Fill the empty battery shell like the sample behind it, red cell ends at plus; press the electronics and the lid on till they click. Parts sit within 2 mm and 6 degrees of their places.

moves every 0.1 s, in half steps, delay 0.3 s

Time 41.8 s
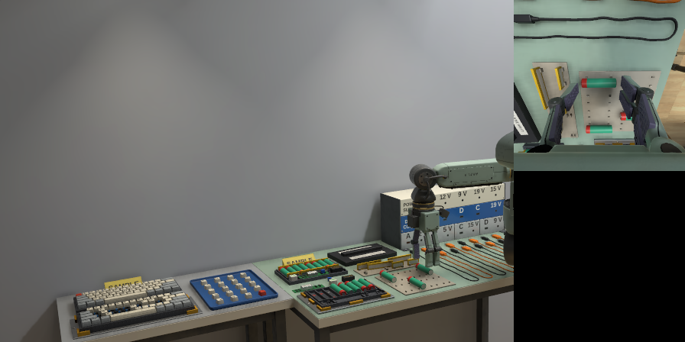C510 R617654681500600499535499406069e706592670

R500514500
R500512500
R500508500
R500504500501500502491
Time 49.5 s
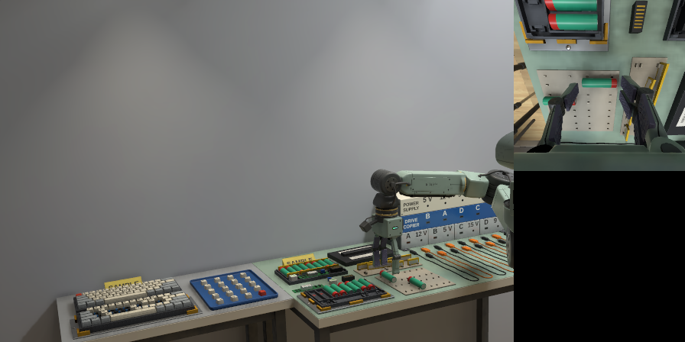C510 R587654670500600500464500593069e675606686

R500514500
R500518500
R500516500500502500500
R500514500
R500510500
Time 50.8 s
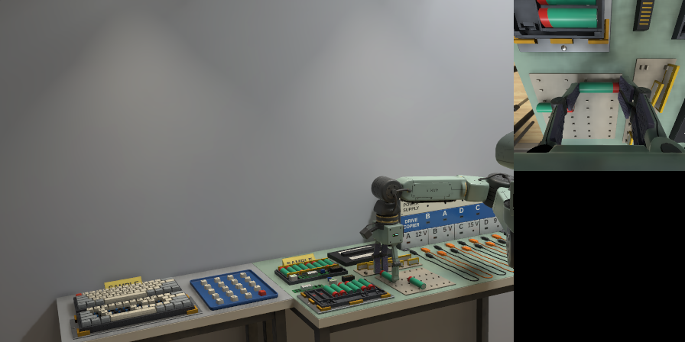C510 R587659670499600500465499594065e676608686

R500486500
R497474499
R482466491
R464466480
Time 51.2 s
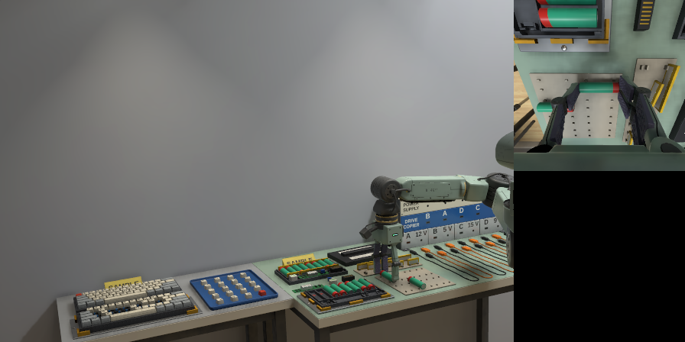C510 R587659670500600500465500594064e675608687

R436472464
R411478453
R395484441
R390490438
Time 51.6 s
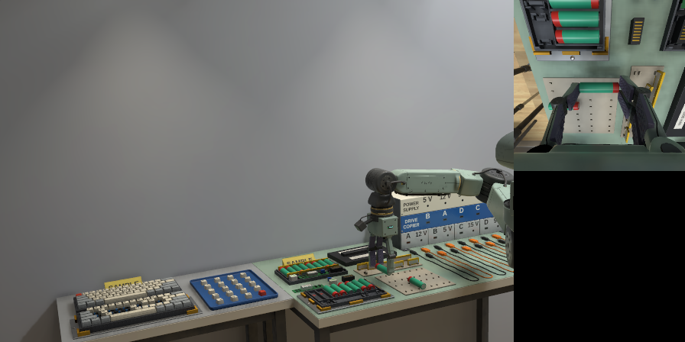C510 R580651665500600500465500594064e666603687

R393496440
R393500440e387502473
R403506447
R418510453
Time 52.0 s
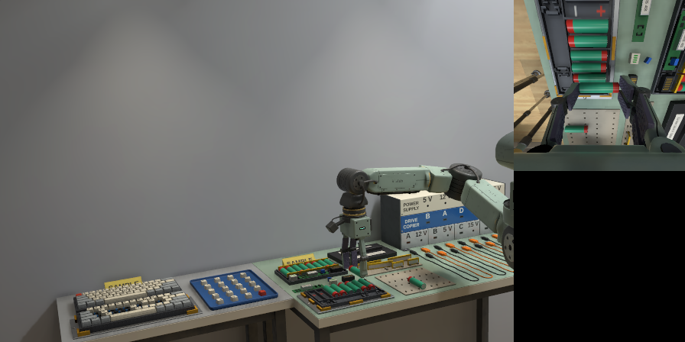C510 R560649654501600500465501594064e647599685

R442510468
R465512484
R486512494
R495510497
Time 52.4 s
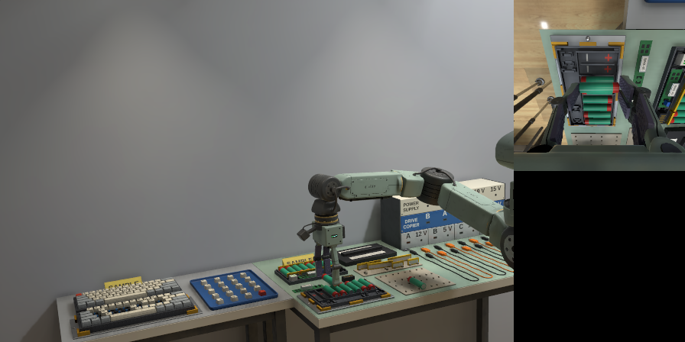C510 R540650643501600500465500594064e624599678

R500506500
hold
hold
hold
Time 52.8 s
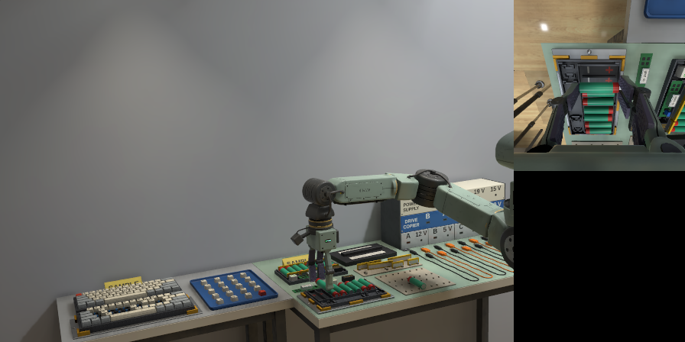C510 R537652641500600500465500594064e620600676

R500506500
R500514500
R500518500
R500518500
R500516500
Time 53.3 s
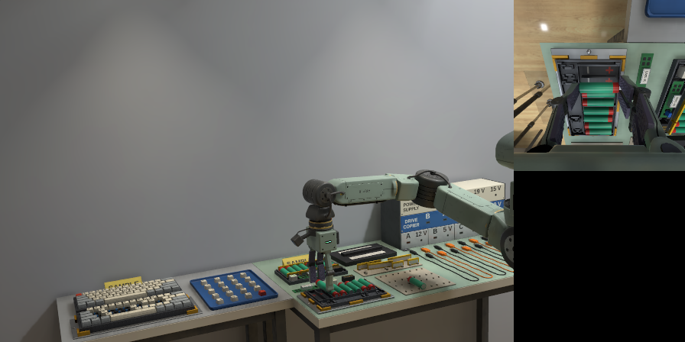C510 R537654641500600500465500594064e620601677

R499512498
R499508498
hold
hold
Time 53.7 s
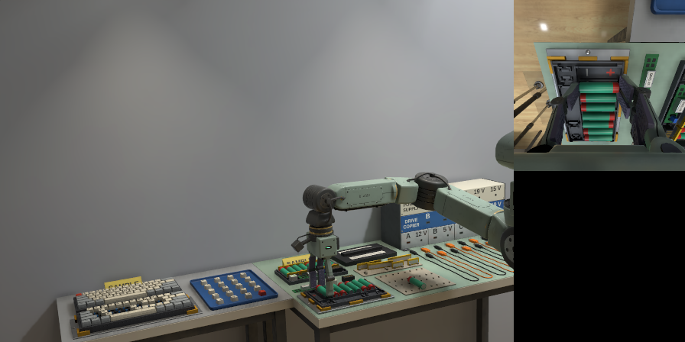C510 R537657641500600500465500594064e620603677

R500500500
hold
hold
R500500500501500502510
R500500500501500502505
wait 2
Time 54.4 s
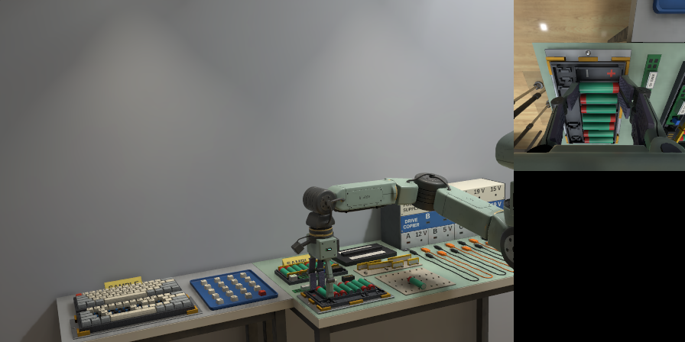C510 R537658641500600500465500594064e620603677

R500490500
R500474500
R509468501500488500500
R522474503499466498500
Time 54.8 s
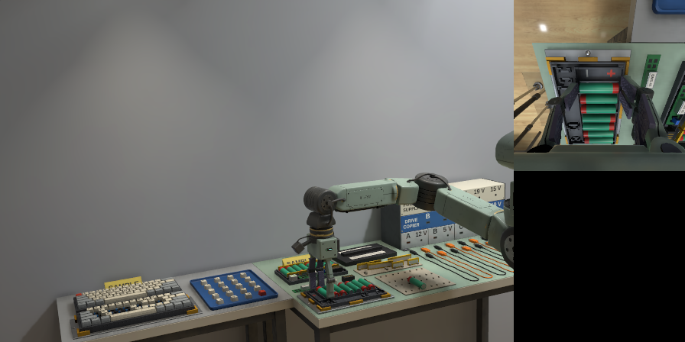C510 R537658641499600500465500594069e620603677

R540484508499442498500
R556490512500420500500
R565492513500406500500
R569494514500398500500
